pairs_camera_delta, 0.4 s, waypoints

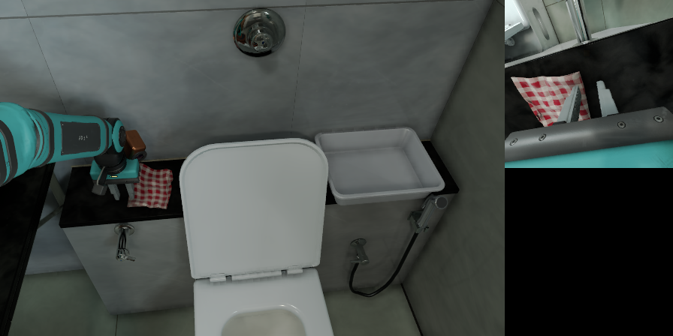R -343 70 1107, -2 64 77, -100 5 -7, 28. Camera 1464, 2 -68 -73

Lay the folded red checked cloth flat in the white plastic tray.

position x=+51 y=-35 z=-13 rotation rx=-0.1 ry=+0.5 rz=+0.6 grip=+1
